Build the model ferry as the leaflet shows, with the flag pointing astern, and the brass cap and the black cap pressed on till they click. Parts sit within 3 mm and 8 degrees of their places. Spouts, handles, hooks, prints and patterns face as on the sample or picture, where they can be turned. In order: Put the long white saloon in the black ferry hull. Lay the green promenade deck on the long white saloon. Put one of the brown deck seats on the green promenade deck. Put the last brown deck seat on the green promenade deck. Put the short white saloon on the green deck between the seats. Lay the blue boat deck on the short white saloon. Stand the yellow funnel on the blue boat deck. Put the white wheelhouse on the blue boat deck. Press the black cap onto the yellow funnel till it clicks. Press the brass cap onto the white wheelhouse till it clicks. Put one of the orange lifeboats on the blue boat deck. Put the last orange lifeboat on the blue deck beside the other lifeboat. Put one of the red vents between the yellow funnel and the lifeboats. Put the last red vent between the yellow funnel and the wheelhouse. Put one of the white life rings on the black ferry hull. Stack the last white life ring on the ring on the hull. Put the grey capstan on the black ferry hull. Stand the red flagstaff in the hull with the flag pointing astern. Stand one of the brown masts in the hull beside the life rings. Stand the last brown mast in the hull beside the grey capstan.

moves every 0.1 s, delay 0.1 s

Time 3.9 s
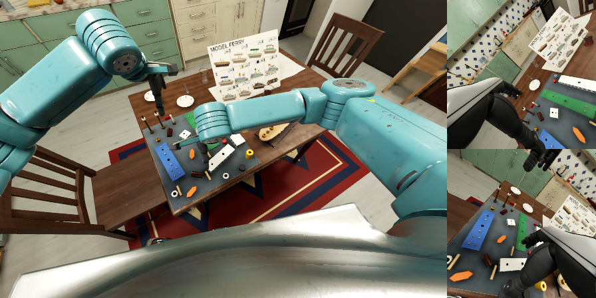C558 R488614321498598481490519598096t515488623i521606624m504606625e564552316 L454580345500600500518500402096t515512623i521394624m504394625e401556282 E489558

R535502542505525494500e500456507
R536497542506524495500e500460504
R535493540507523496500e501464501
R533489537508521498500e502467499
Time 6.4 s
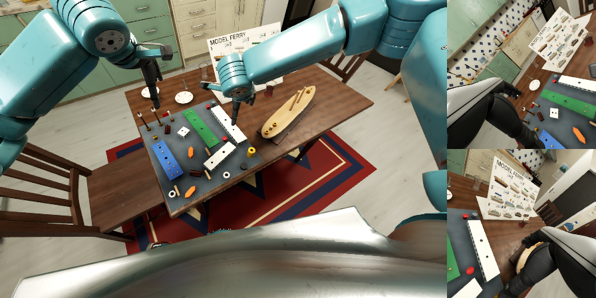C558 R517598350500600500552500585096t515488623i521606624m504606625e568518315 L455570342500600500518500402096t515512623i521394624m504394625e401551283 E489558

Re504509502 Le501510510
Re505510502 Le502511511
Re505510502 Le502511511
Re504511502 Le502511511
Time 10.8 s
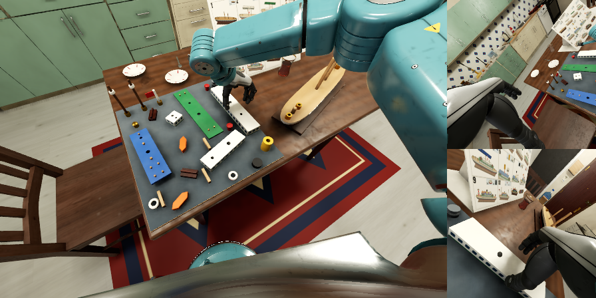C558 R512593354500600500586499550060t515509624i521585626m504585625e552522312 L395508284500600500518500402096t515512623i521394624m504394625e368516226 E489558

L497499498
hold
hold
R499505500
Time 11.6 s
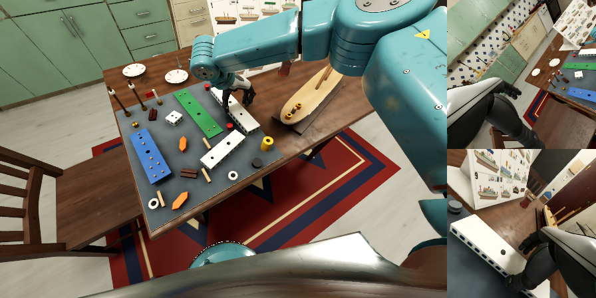C558 R512597354500600500586500550060t515510624i521584626m504584625e552524312 L394507283500600500518500402096t515512623i521394624m504394625e368516225 E489558

R500508500t500505500i500496500m500495500
R500505500t500505500i500495500m500495500
Rt500504500i500495500m500495500
Rt500504500i500495500m500495500
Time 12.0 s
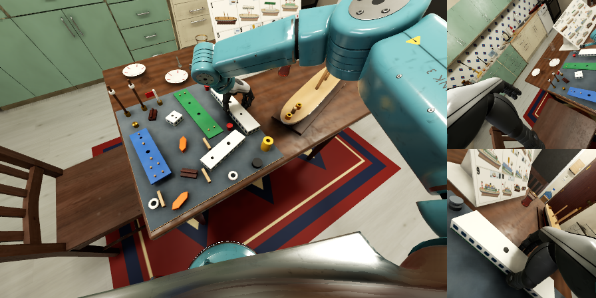C558 R512599354501600500586499550050t515514624i521580626m504579625e551525312 L394507283500600500518500402096t515512623i521394624m504394625e368516225 E489558

Rt500499500i500494500m500499500
Rt500505499i500496499m500498499
Rt501520497i500489498m500494498
Rt502533492i499482496m500490497
Rt503536490i499479495m500488497
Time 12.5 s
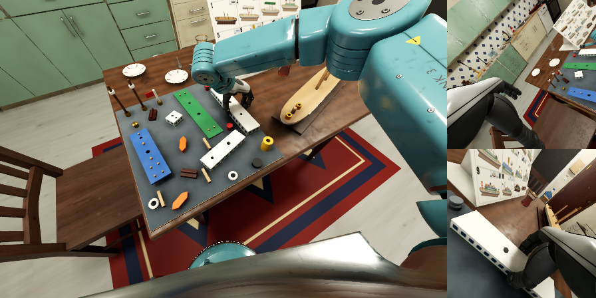C558 R512599354500600500586500550045t515516624i521576625m504576625e551525312 L394507283500600500518500402096t515512623i521394624m504394625e368516225 E489558

Rt503536490i499477494m500487497
Ri500476494m500486497
hold
R500493500t503535489
R500481500
R500467500
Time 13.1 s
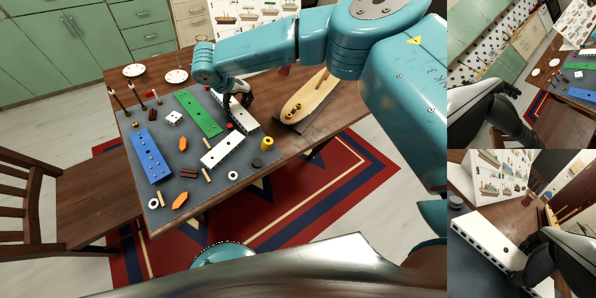C558 R512597354500600500586500550044t515517624i522575625m504576625e552524312 L394507283500600500518500402096t515512623i521394624m504394625e368516225 E489558

R500456500
R500452500e505472494
R500451500e503472493
R500453499e502475493
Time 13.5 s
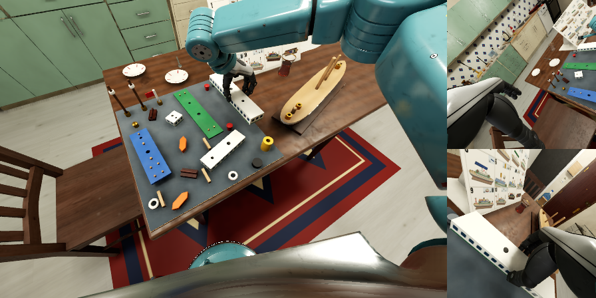C558 R512582354500600500586500550044t515517624i522575625m504576625e554516310 L394507283500600500518500402096t515512623i521394624m504394625e368516225 E489558

R500457500e502479493 Le500499497
R500465500e500483494
R499472500
R499481500
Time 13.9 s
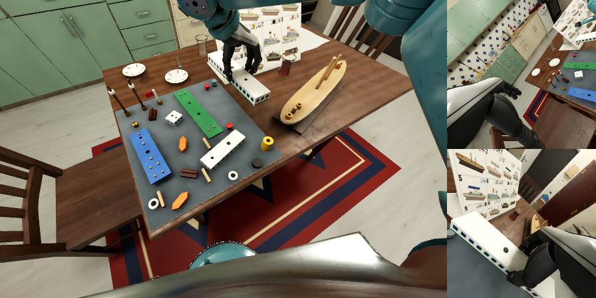C558 R512565354500600500586500550044t515517624i522575625m504576625e554507308 L394507283500600500518500402096t515512623i521394624m504394625e368515225 E489558

R500491500
hold
L500500500
R500500500
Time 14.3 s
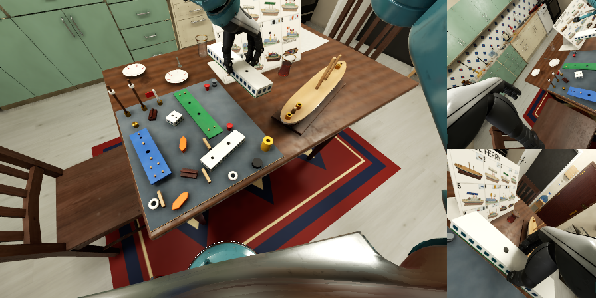C558 R512560354500600500586500550044t515517624i522575625m504576625e554505307 L394507283500600500518500402096t515512623i521394624m504394625e368515225 E489558

B500500501
B500500510
B501500525
B502499542
B503499555
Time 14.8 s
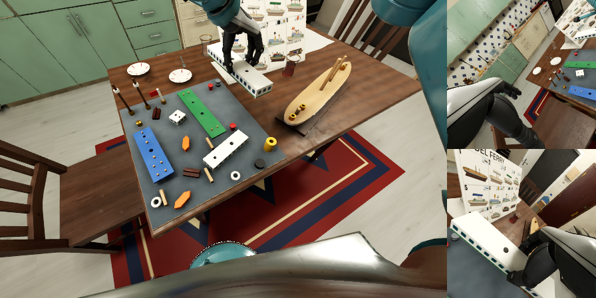C558 R512560354500600500586500550044t515517624i522575625m504576625e552505308 L394507283500600500518500402096t515512623i521394624m504394625e368515222 E489558

B503499563
B503499565
B503499561
B502499551
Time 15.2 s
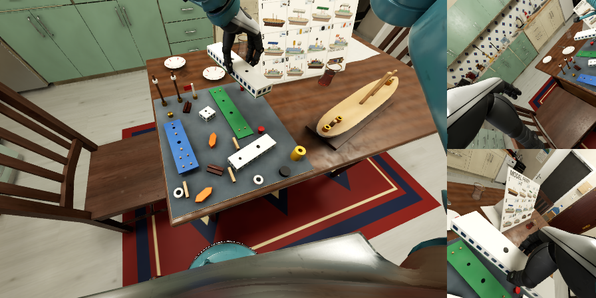C558 R512560354501600500586499550044t515517624i522575625m504576625e552505308 L394508283500600500518500402096t515512623i521394624m504394625e368515222 E489558

B502500536
B501500518
hold
hold
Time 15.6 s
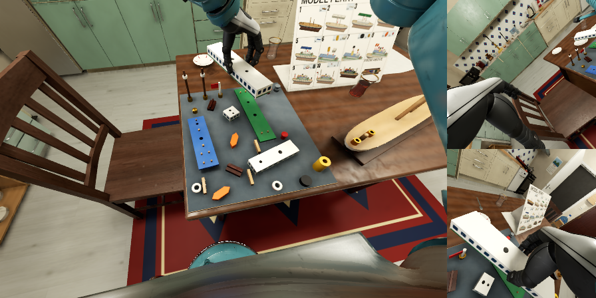C558 R512560354501600500586499550044t515517624i522575625m504576625e554505307 L394508283500600500518500402096t515512623i521394624m504394625e369515225 E489558

hold
hold
hold
hold
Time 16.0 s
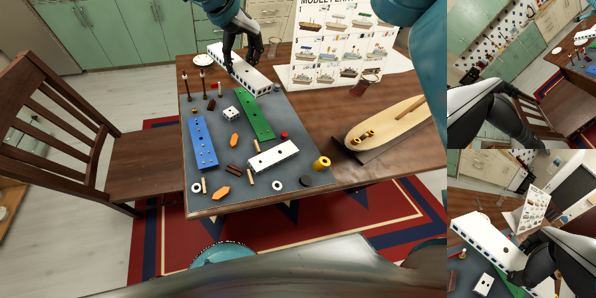C558 R512560354501600500586499550044t515517624i522575625m504576625e554505307 L394508283500600500518500402096t515512623i521394624m504394625e368515225 E489558

E497499
E481495
E457490
E441486
E446487
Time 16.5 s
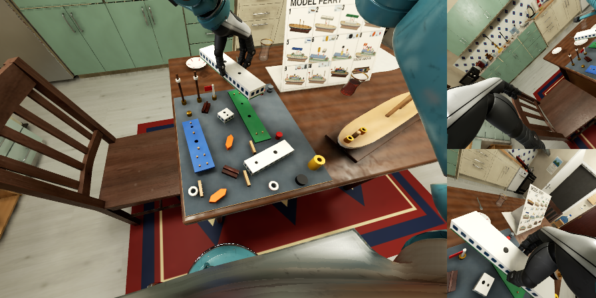C557 R504560354501600500583499556044t515517624i522575625m504576625e549506310 L390508275500600500525500403096t515512623i521394624m504394625e369515215 E485557

hold
hold
hold
hold
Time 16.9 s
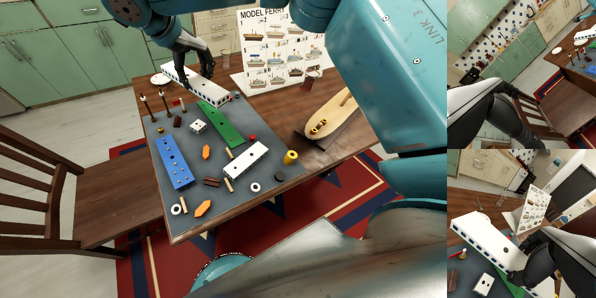C554 R481561352500600500571499570044t515517624i522575625m504576625e533506317 L384509254500600500542500409096t515512623i521394624m504394625e374516191 E474554

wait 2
Rt504536489i498477494m501487496
R507497501500498500500
R520492503500493500500e524487502
R534487505500488500500e543479501
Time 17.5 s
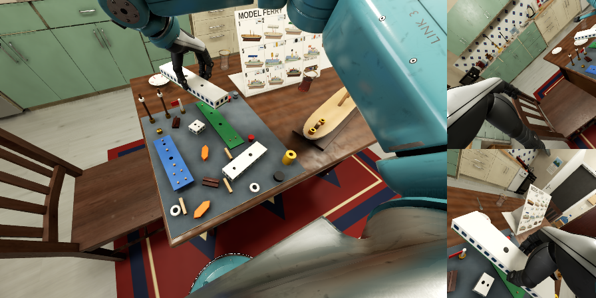C554 R481561352501600500570499571044t516517624i520575625m504576625e534506318 L384509254500600500542500409096t515512623i521394624m504394625e375516190 E474554

R545484505500485500500e557481501
R550483506500483500500e565488500
R552482507500482500500e568493496
R553484507499482500500e567499492
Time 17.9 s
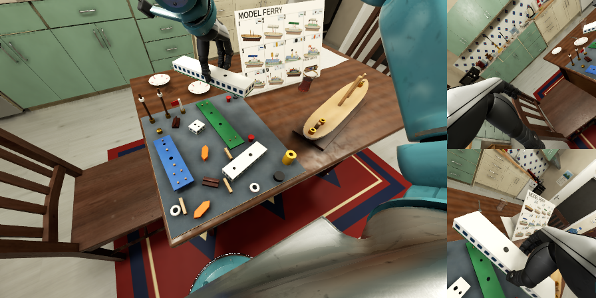C554 R501554354500600501551499586044t516517624i520575625m504576625e563499317 L384509254500600500542500409096t515512623i521394624m504394625e374516190 E474554

R553486507499483500500e567509490
R553488507500483500500
R554490507500483500500
R555493507500483500500
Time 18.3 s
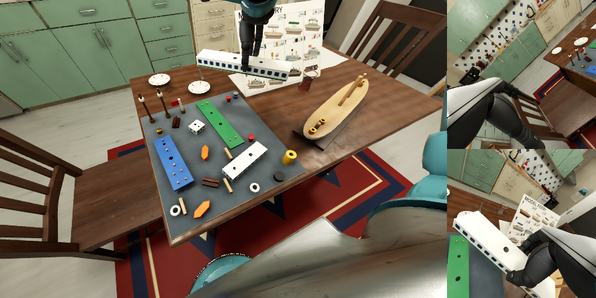C554 R523549357500600501528499596044t516517624i520575625m504576625e590504311 L384508253500600500542500409096t515512623i521394624m504394625e374516190 E474554

R555496508499482500500
R554498508499482499500t502536489
R554499508500482499500
R555500507500482500500
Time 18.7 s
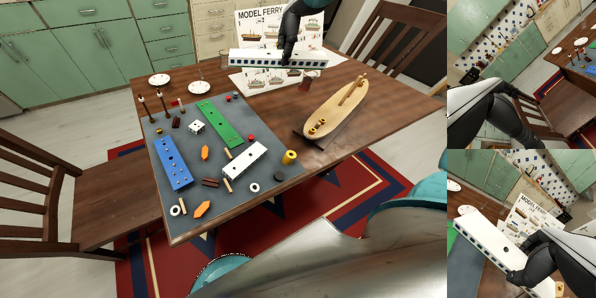C554 R546547360500600500503500600044t516517624i520575625m504576625e611518301 L384508253500600500542500409096t515512623i521394624m504394625e374516190 E474554

R555500507500483500500
R555501507500483500500
R555503508500482499500
R555505508500482499500
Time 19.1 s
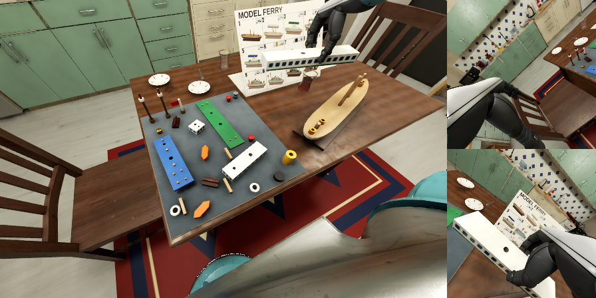C554 R566547362500600500481500598044t516517624i520575625m504576625e619528292 L384508253500600500542500409096t515512623i521394624m504394625e374516190 E474554

R554506507500482499500t501536489i501477494
R553507507500482500500
R553508507500482500500
R551510507500483499500
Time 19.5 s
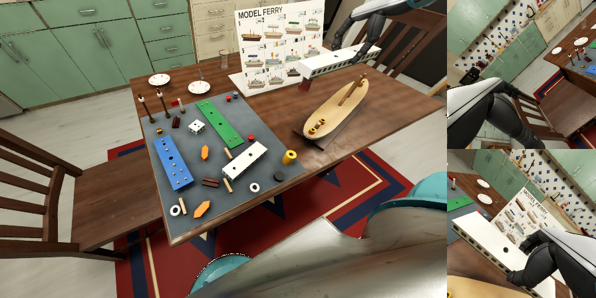C554 R591550365499600500454500589044t515517624i522575625m505576625e624536285 L384508253500600500542500409096t515512623i521394624m504394625e374516190 E474554

R546509506500484499500
R538508505501487499500
R527509504501491499500
R516508503500494499500
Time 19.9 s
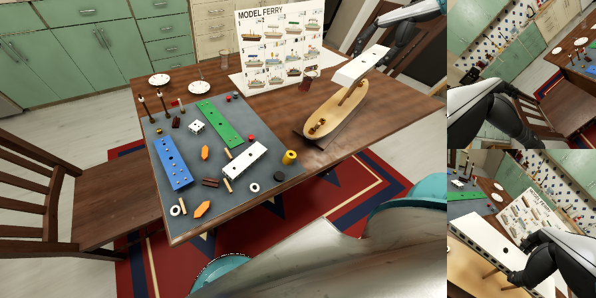C554 R609554367500600500437500577044t514517624i522575625m505576625e623535286 L384508253500600500542500409096t515512623i521394624m504394625e374516190 E474554

R507504501
hold
hold
hold
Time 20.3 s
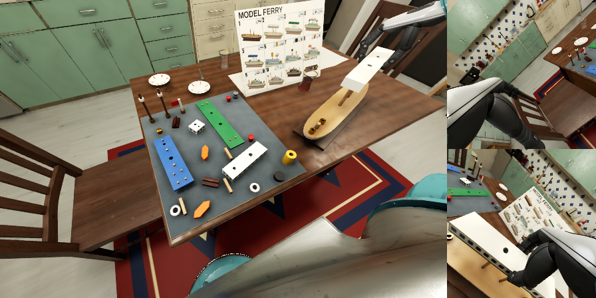C554 R612556368500600500434500575044t514517624i522575625m505576625e623534287 L384508253500600500542500409096t515512623i521394624m504394625e374516190 E474554

hold
R500501500499501501500t504536489
R500502501499503502500
R500504501
R499506500499501501500
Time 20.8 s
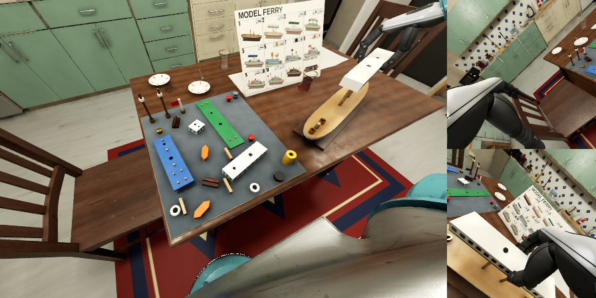C554 R612557368499600499436500577044t515517624i522575625m505576625e623534287 L384508253500600500542500409096t515512623i521394624m504394625e374516190 E474554

R499508500
R500509500
R500512500
R500515500
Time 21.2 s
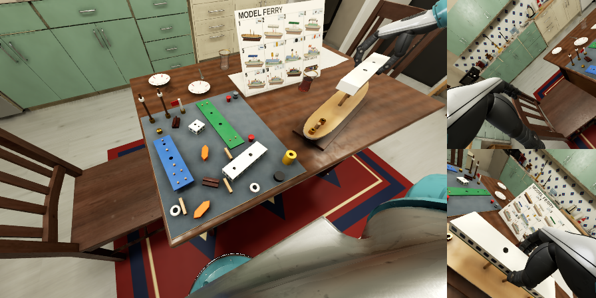C554 R612561368498600498436500577044t515517624i522575625m505576625e623536286 L384508253500600500542500409096t515512623i521394624m504394625e374516190 E474554

R500521500
R500527500t505536489i498477494
R500533500
R500535500
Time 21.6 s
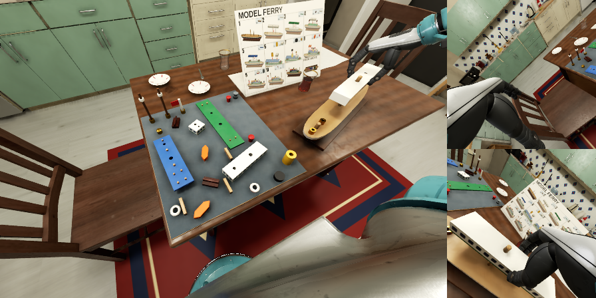C554 R612571368498600498436500577044t515517624i521575625m505576625e624537284 L384508253500600500542500409096t515512623i521394624m504394625e374516190 E474554

R500532500
R500527500500501500500
R500520500e500505498
R500514500e499506500
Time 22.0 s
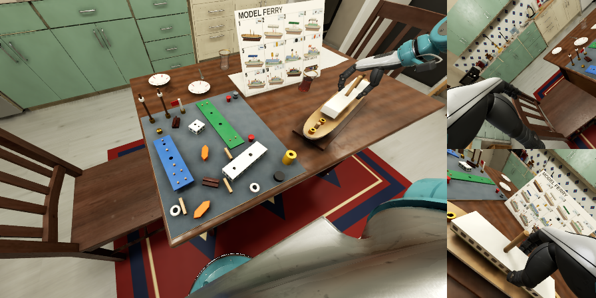C554 R612584368498600498436500577044t515517624i520575625m505576625e625540282 L384508253500600500542500409096t515512623i521394624m504394625e374516191 E474554

R500507500e500504499
hold
hold
hold
hold
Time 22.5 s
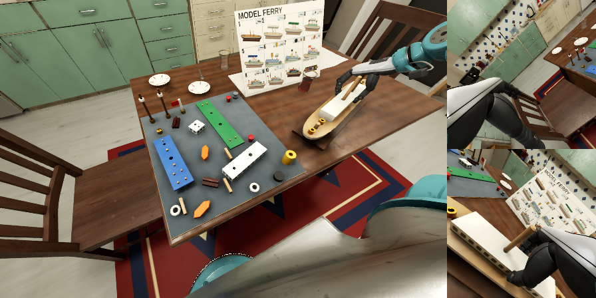C554 R612586368498600498436500577044t515517624i520575625m505576625e625541282 L384509254500600500542500409096t515512623i521394624m504394625e374516190 E474554

Rt502519497i500488498m500493499
Rt500499500i500499500m500499500
Ri500501500m500501500
Rt500499500i500502500m500502500
Rt500499500i500502500m500502500
Rt500498500i500503500m500503500
Rt500494500i500506500m500506500
Rt500497500i500504500m500504500
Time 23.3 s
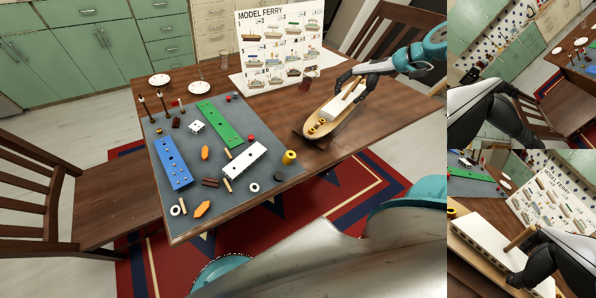C554 R612586368498600498436500577051t515513625i521579626m505580625e625541282 L384509254500600500542500409096t515512623i521394624m504394625e374516190 E474554

Ri500502500m500501500
Rt500501500
R500494500
R500482500t500501500
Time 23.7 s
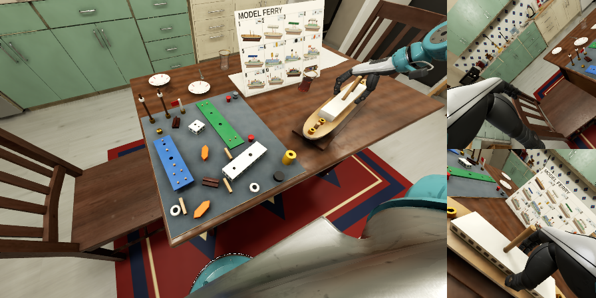C554 R612586368498600498436500577056t515511625i521582626m505582625e625541282 L384509254500600500542500409096t515512623i521394624m504394625e374516190 E474554

R500472500
R500467500
R500469500
R500474500
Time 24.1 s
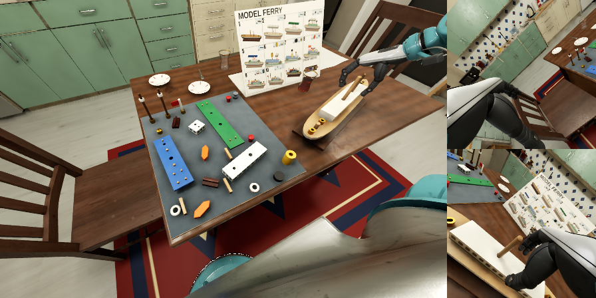C554 R612574368498600498436500577056t515511625i521582626m505582625e625539283 L384509254500600500542500409096t515512623i521394624m504394625e374516190 E474554

R500483500
R500492500
hold
hold
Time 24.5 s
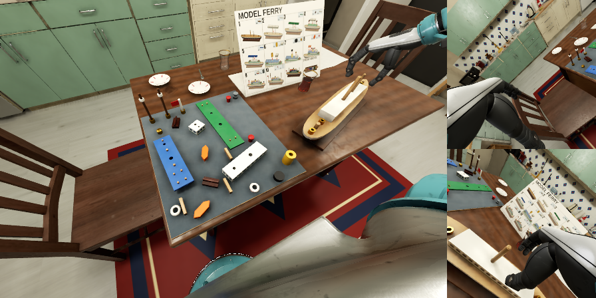C554 R612568368498600498436500577056t515511625i521582626m505582625e624538284 L384509254500600500542500409096t515512623i521394624m504394625e374516190 E474554

hold
Ri500501500
Rt500495501i499507501m500489495
Rt500486501i497515501m500470479
Rt500480499i495520499m501464460
Rt500482497i495516497m502474457
Ri497508497m502490473
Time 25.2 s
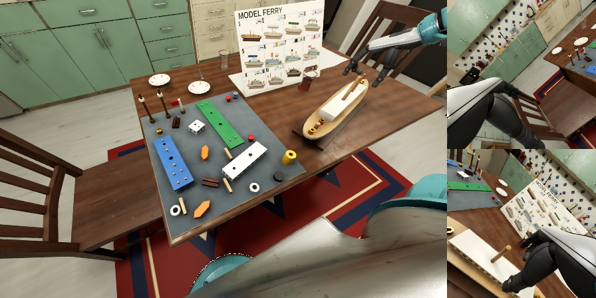C554 R612568368498600498436500577064t515496625i517601626m505548596e624538284 L384509254500600500542500409096t515512623i521394624m504394625e374516190 E474554

Rm501497490
Rm500500495
hold
hold
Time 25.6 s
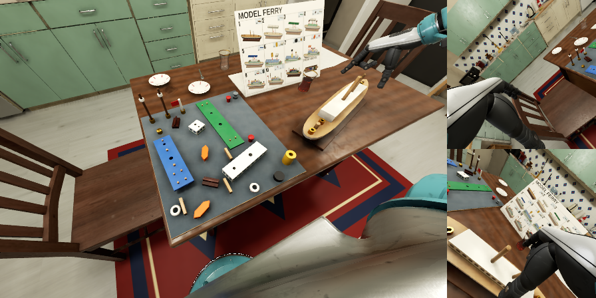C554 R612568368498600498436500577069t515488623i515601625m506543577e624538284 L384509254500600500542500409096t515512623i521394624m504394625e374516190 E474554

hold
hold
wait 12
R494488497500498500500t501506501i500499500
R487479492499496500500t501513502i500494500
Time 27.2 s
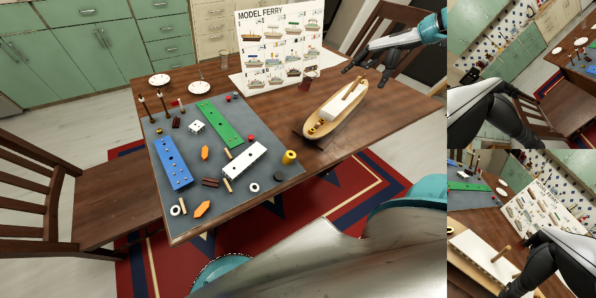C554 R611567368498600498436500577068t515489623i515600625m506544575e624538284 L384509254500600500542500409096t515512623i521394624m504394625e374516190 E474554

R473487484498490500500t501516500i500490500
R460504476497485500500t500515493
R453515472496482501500t500512489i500491492
R451517473496481501500t499504494i499493492
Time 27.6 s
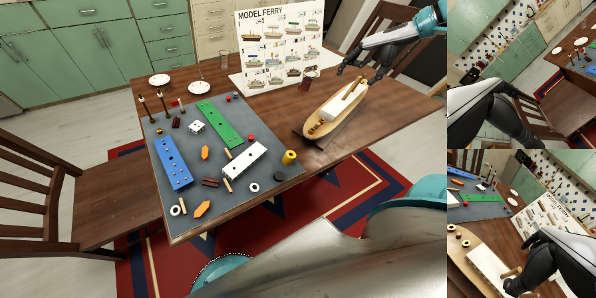C554 R599565361499600495425503566045t516507621i515590625m506544575e625538283 L384509254500600500542500409096t515512623i521394624m504394625e374516190 E474554

R450517475495481501500t500502494i500496492e498502502
R448518478495481502500t500502498i500500498e497499506
R447518481496481502500t500505497i501497500m500500498e494494512
R446518484496481501500t497501499i500498497m500500499
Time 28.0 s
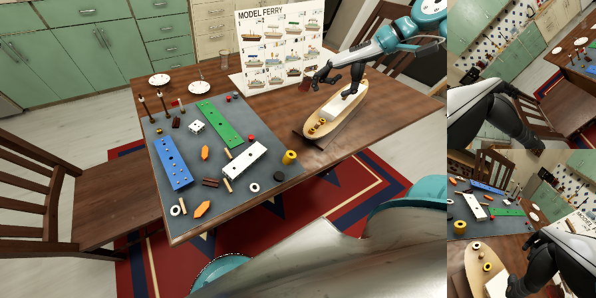C554 R578572351500599489410505543038t516511614i515585618m506544575e625539283 L384509254500600500542500409096t515512623i521394624m504394625e374516190 E474554

R445518487496481501500t500499500
R445518490495481502500m500500501
R445518491495481502500i500501499
R445518493496481501500t500499500e469481538
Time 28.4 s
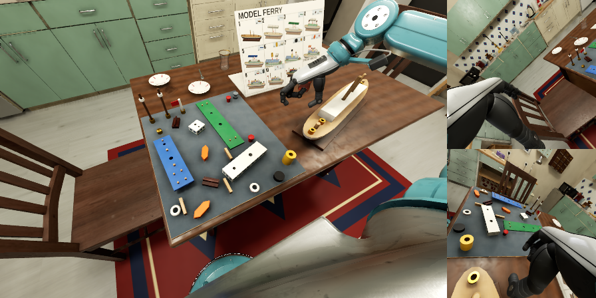C554 R555580346503598483402506516036t515511613i515582614m506544574e619533293 L384509254500600500542500409096t515512623i521394624m504394625e374516190 E474554

R444517496497481501500e462481539
R444517500496481501500
R444517504496482501500
R445517507496482502500
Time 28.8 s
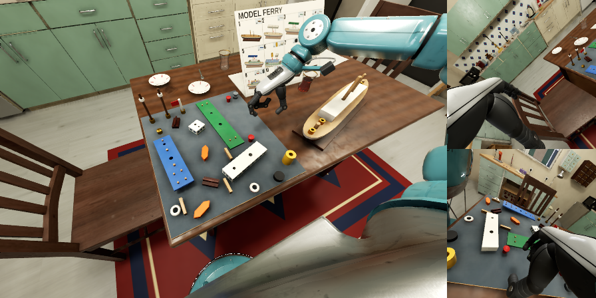C554 R529588345508597478401505485037t515511613i515583614m506544574e598526314 L384509254500600500542500409096t515512623i521394624m504394625e374516190 E474554

R445517511496481502500
R446516514497481501500
R449515514497483501500
R455514513498485501500e433526511
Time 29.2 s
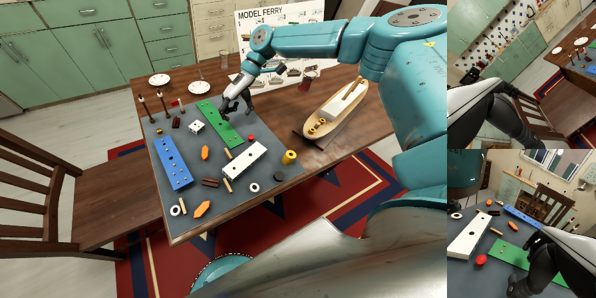C554 R510594349512596475408502462037t515511613i515583614m506544574e577529324 L384509254500600500542500409096t515512623i521394624m504394625e374516190 E474554

R468514509498490501500
R481515505499494500500
R492509503
hold
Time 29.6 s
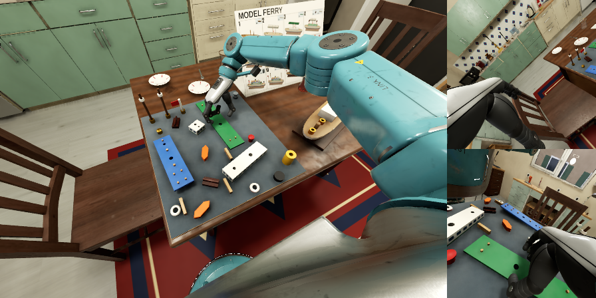C554 R498600353515596474414500450037t515511613i515583614m506544574e553539327 L384509254500600500542500409096t515512623i521394624m504394625e374516190 E474554

R500500501
hold
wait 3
R501500501
hold
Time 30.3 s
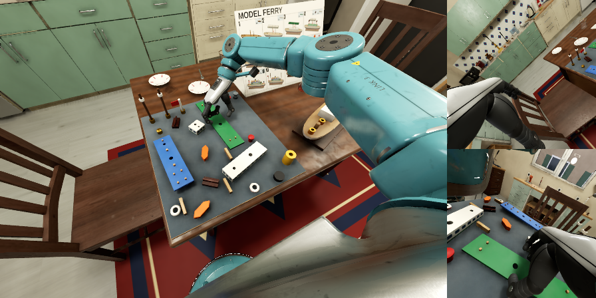C554 R498600353515596475413500450037t515511613i515583614m506544574e553539327 L384509254500600500542500409096t515512623i521394624m504394625e374516190 E474554

hold
hold
R500505500
R500510500
R500512500
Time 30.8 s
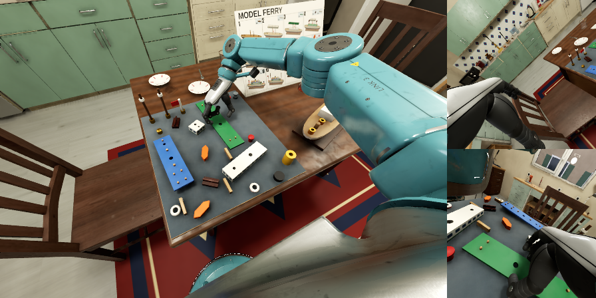C554 R498602353515596475413500450037t515511613i515583614m506544574e552540327 L384509254500600500542500409096t515512623i521394624m504394625e374516190 E474554

R500511500
R500510500
R500508500
R500505500
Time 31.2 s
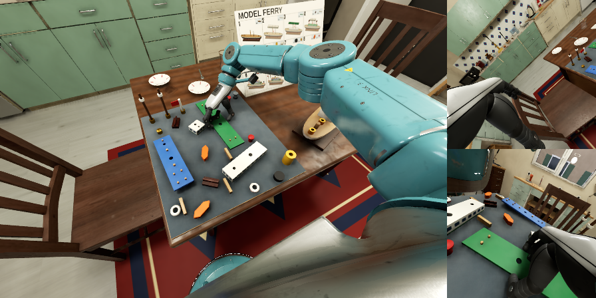C554 R498606353515596475413500450037t515511613i515583614m506544574e552543327 L384509254500600500542500409096t515512623i521394624m504394625e374516190 E474554

hold
R500502500
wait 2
Rt500505494i500495493
hold
Rt500505494i500497496
